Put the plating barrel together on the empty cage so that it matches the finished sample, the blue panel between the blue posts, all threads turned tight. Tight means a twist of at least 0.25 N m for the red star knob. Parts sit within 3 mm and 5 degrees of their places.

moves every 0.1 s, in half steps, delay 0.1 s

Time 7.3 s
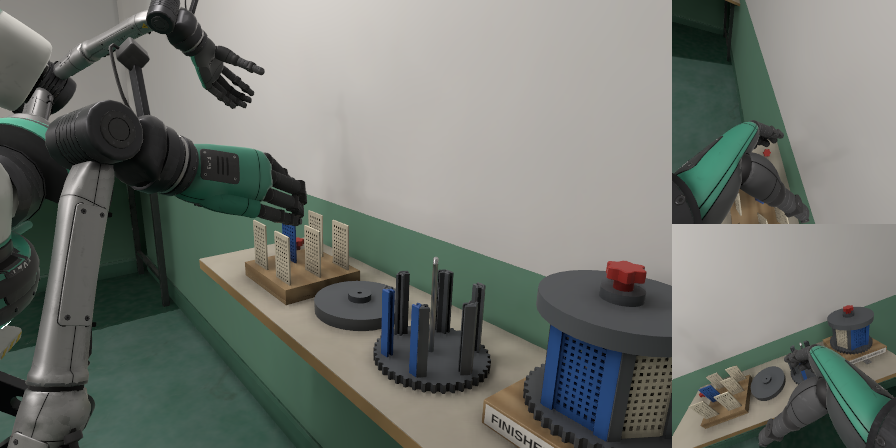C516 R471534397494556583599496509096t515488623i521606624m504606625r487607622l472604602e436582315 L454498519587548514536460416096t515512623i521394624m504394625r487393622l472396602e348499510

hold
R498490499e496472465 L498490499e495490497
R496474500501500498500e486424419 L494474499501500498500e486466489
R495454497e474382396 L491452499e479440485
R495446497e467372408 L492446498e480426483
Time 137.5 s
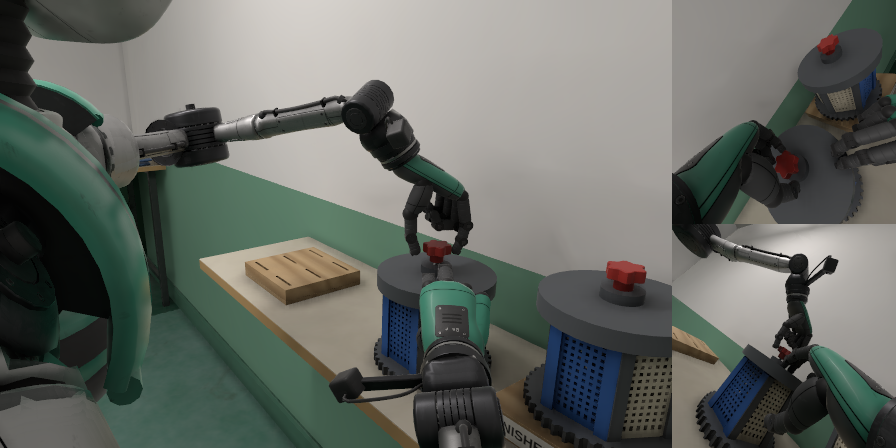C516 R530574392515555582510417554070t515504625i524589625m506589625r490540566l479539559e503566257 L536555416500600499405500469029t515484624i514422626m506457574r490460566l478461560e444519456

L503498503504378499500e587484442
L504498502506378501500e587468432
L503498500506378501500e579442423
L501496502506378501500e570428415
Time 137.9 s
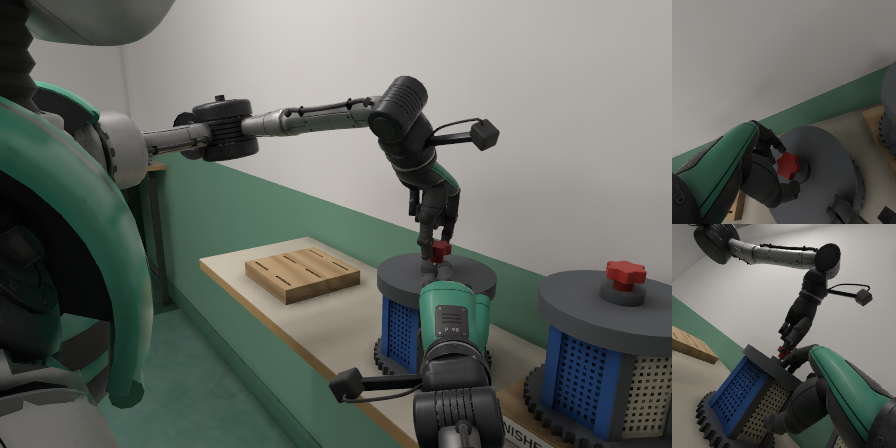C516 R530574392515555582510417554070t515504625i524589625m506589625r490540566l479539559e503567257 L536555416501600498459499409029t515484624i514422626m506457574r490460566l478461560e460513445

L500494503504376502500e562430409
L500496503503378503500
L503496503503382500500
L503492503503416497500
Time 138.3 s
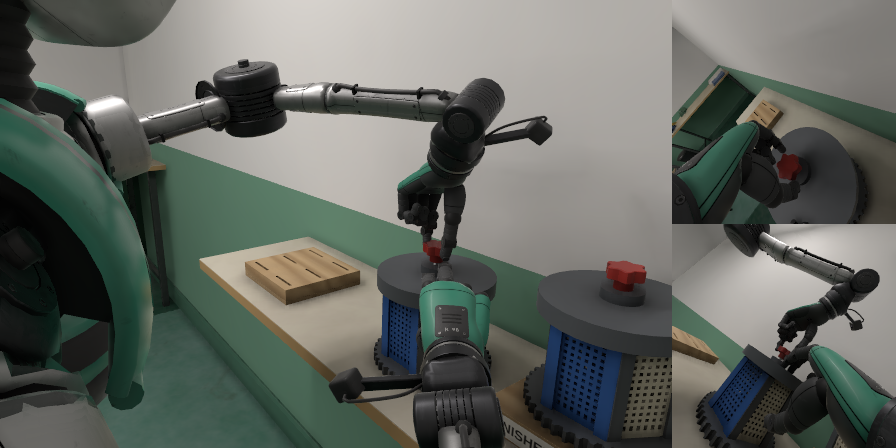C516 R530574392515555582510417554070t515504625i524589625m506589625r490540566l479539559e503567257 L536555416500600499541499409029t515484624i514422626m506457574r490460566l478461560e471501427

L501494502502460499500
hold
hold
hold
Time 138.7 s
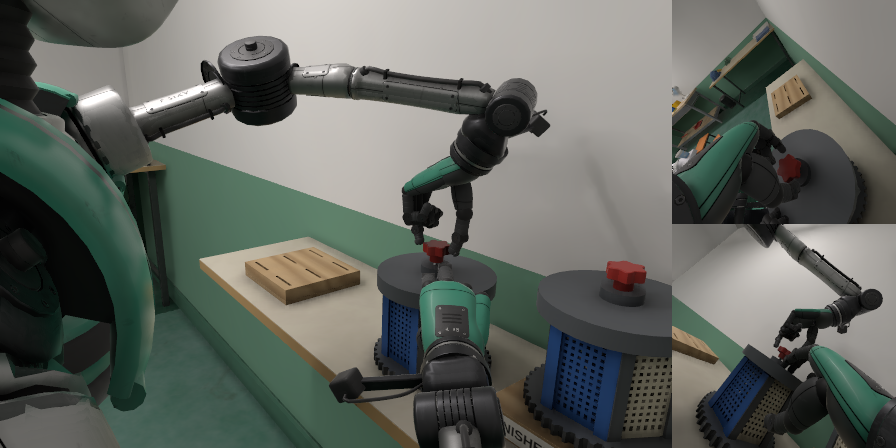C516 R530574392515555582510417554070t515504625i524589625m506589625r490540566l479539559e503567257 L536554416501600500565500424029t515484624i514422626m506457574r490460566l478461560e473499422

Ri499488499
hold
L501504502
hold
Rm501491500
Ri500488500
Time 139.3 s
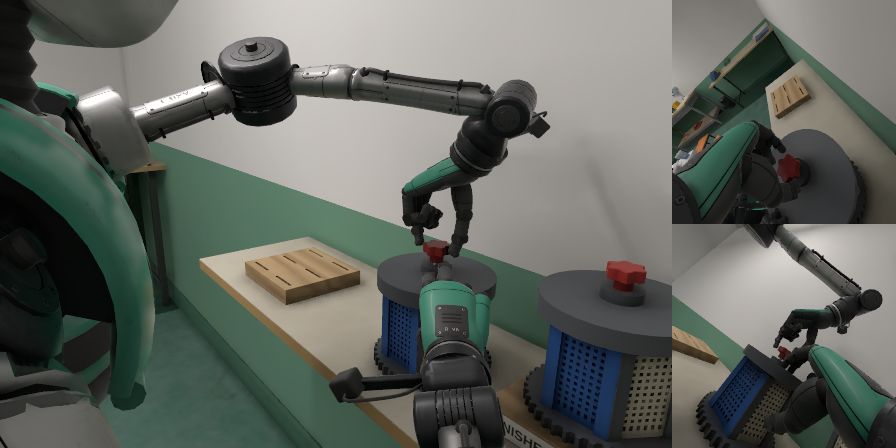C516 R530574392515555582510417554070t515504625i524589625m507589625r490540566l479539559e503567257 L536555416500600500564500423029t515484624i514422626m506457574r490460566l478461560e473499423

hold
Ri499488501
Ri499488501m500491500 Lt500496500i501506499
Lt500490500i501512499
Lt500488500i500513500
Lt500499500i500504500
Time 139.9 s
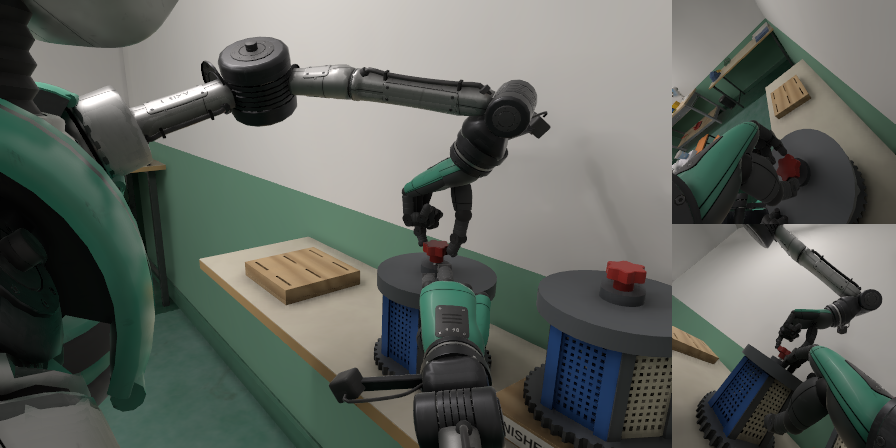C516 R530574392515555582510417554070t515504625i524590625m507590625r490540566l479539559e503567257 L536555416501600500564500423020t515479625i515431625m506457574r490460566l478461560e473499422

Lt501496499i501502499m500500499r500500499l501500499
Ri499487500 Lt501489497i502508497m500500497r500500497l501500497
Lt501483496i502513496
Rm499491500 Lm500500497r500500497l501500497
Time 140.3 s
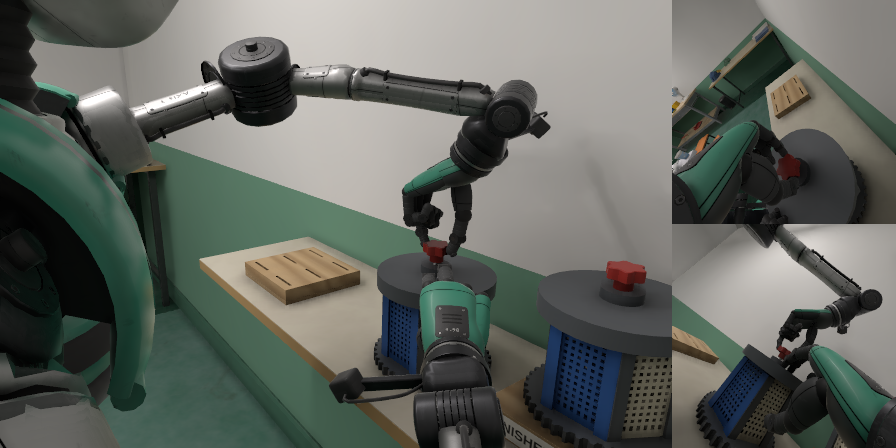C516 R530574392515555582510417554070t515504625i524590625m507590625r490540566l479539559e503567257 L536555416500600500564500423019t515479624i516432625m507457572r490460564l479461558e473499422

L503500503500516500500t501482496i501515496m500500497r500500497l501500497
L501502504498554501500m500500497r500500497e477476526
L501502504498590501500m500500497r500500497l500500498
L498502504498606501500m500500497r500500497l500500498e444458558
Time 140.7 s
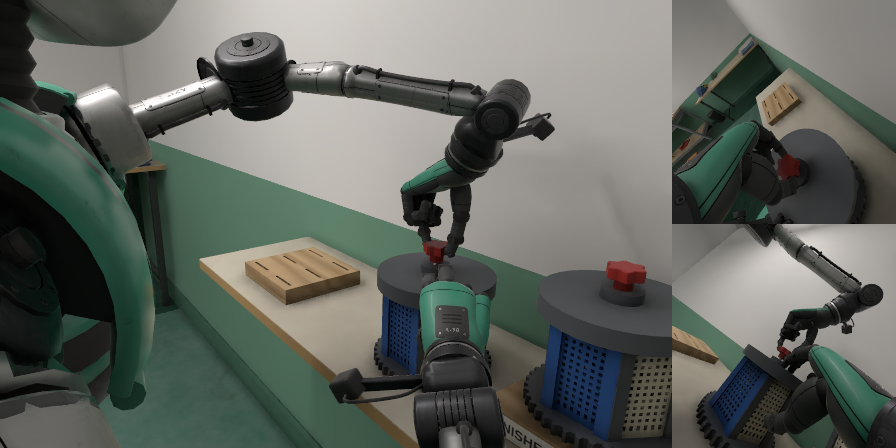C516 R530574392515555582510417554070t515504625i523589625m506590626r490540566l479539559e503566257 L536555416500600500536500407019t516479624i515433625m507456568r490460560l479461555e469495427

Rm500491499 L498504504498610501500
L499504506498610501500m500500497r500499498l500499498
L501506504498610501500e427490572
Rm501491499 L498508504498610501500
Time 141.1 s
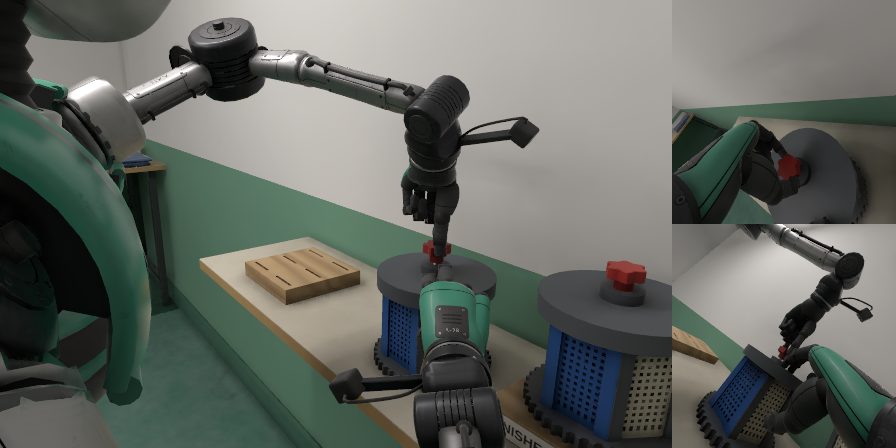C516 R530574392515555582509417554070t515504625i523590625m506590625r490540566l479539559e503566257 L536554416501600500462500407019t518479624i515433624m507456565r491459558l479460552e456491440

Ri500486500 L498508504497612503500t497482496m500499498r499499499l500499499
L498508504497612503500e423526567
L498510504497610503500e430530557
L497510503497608500500t495482496r500499499l500499499e439540549
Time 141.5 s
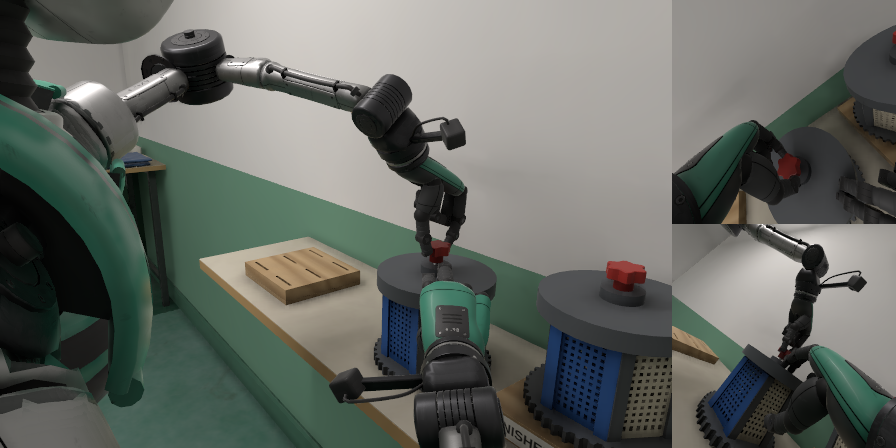C516 R530574392515555582510417554070t515504625i524590625m507590625r490540566l479539559e503566257 L536554416500600500409500459019t518478624i515432625m507455563r490459557l478459551e442494452

Rm500491500 L498510504496606501500e451548542
L498510504496602501500e470546530
L499510506497600503500
L499510506497602503500e510564512
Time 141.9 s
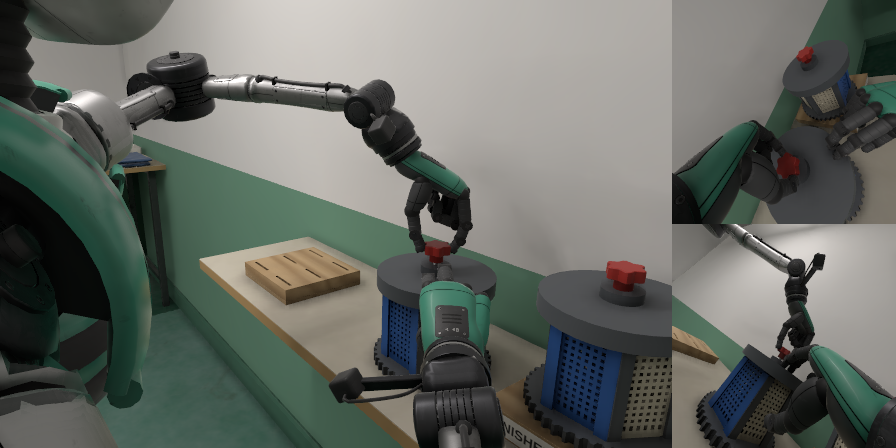C516 R530574392515555582510417554070t515504625i524589625m507590625r490540566l479539559e503566257 L536554415501600501404500528019t516477624i515431625m507455563r490458556l478458551e436502458

L499510506497604503500
L501508504496608501500
L501508504496610501500t497486496i503517496r500499500
Rm500490499 L501506504497612503500e580526456
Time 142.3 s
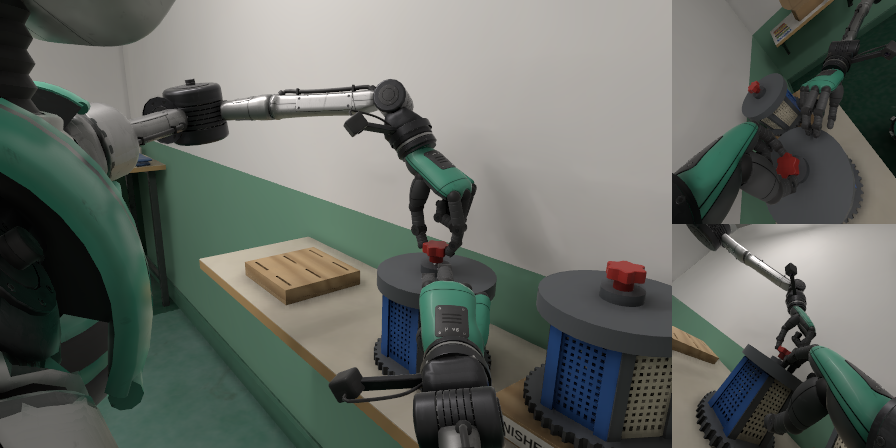C516 R530574392515555582510417554070t515504625i524589625m507590625r490540566l479539559e503567257 L536554416501600501446500584019t515476624i515431625m507455563r490458556l478458551e444513456

L504506505497612503500
Ri499486499 L504504505498612501500e596504425
L504504505498608501500
L504502502500576503500e570490428
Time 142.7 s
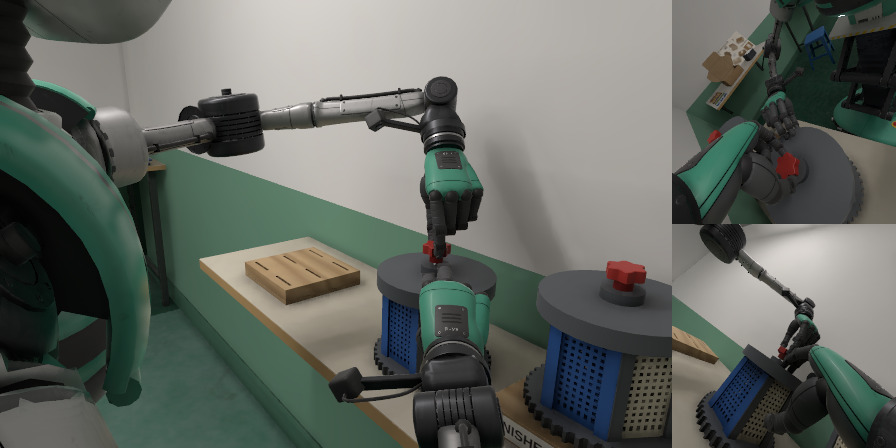C516 R530574392515555582510417554070t515504625i524589625m506589625r490540566l479539559e503567257 L536555416502600500519500598018t514476624i515430625m507455563r490457556l478458551e462515443

L504502502500536503500
Ri499487500
Rm499491500
hold
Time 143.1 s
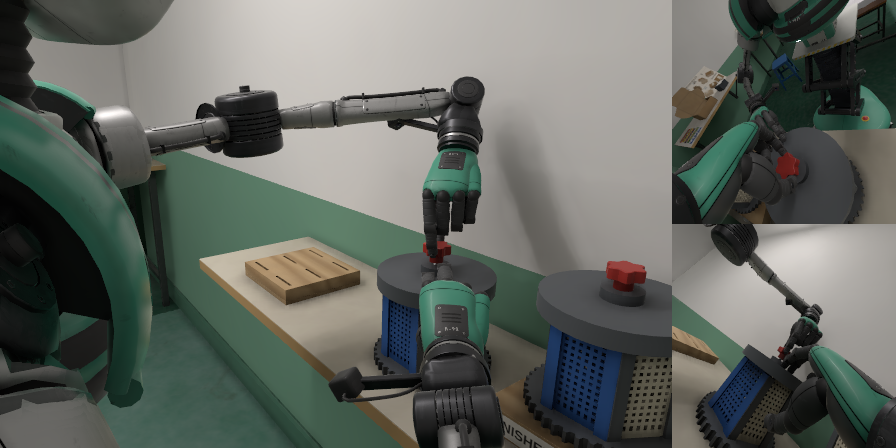C516 R530574392515555582510417554070t515504625i523589625m506589625r490540566l479539559e503567257 L535555416501600499534500594018t514476624i515430625m507455563r490457556l478458551e466514439

L503502500500500500500
Lt500486497
hold
Ri500487501m501491500
Lt500490498i502512497
Lt500497499i500504499
Rm500491499 Lt500501500i500499500
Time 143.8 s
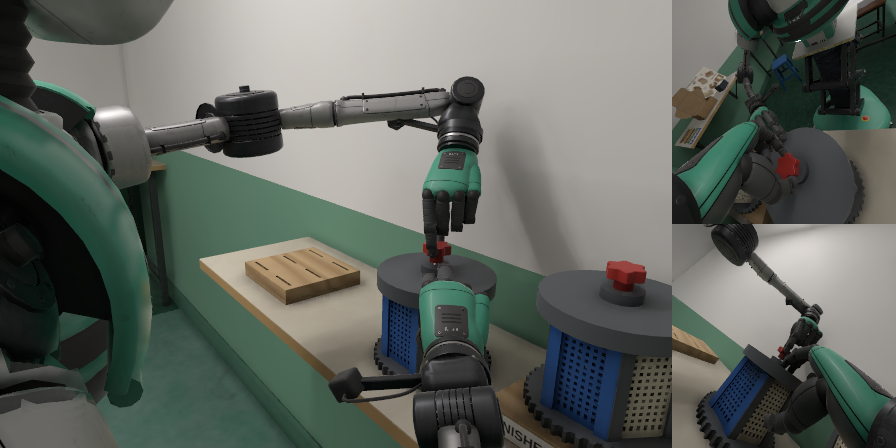C516 R530574392515555582510417554070t515504625i524589626m506589626r490540566l479539559e503566257 L536555416501600499535500594020t514478624i515430625m507455563r490457556l478458551e466514439

Li500498500
Lt500502500i500498500
Lt500502500i500498500
Ri500487500 Lt500505500i500495500m500501502r500501502l500501501
L501500502m500501506r500503503l500502504
Lm500501508r500502506l501503504
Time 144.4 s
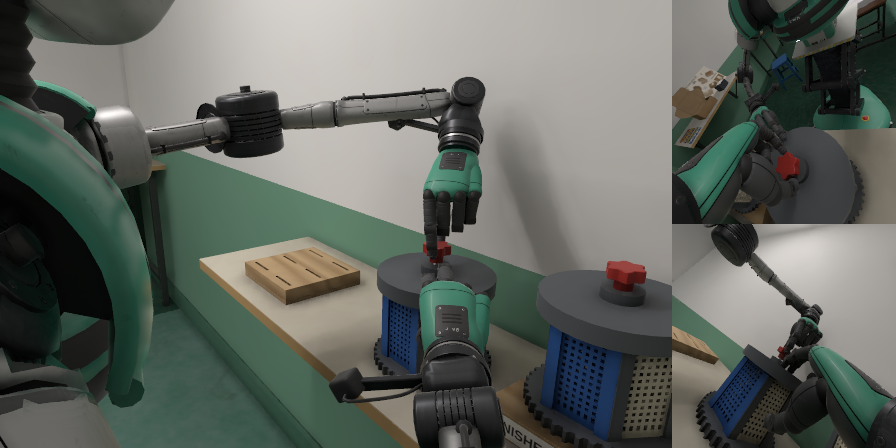C516 R530574392515555582510417554070t515504625i524589626m506589625r490540566l479539559e503566257 L536555416501600499534500594027t514482624i515424625m507456565r490458558l478459552e466514439

Lt501501500m500501507r500501504l501501505
L501502502500490500500m500500505r500500503
Ri499487499 L503504500503448500500r500500502l500500502
L503506500503406500500m499499502r500500502l500500502e421496577
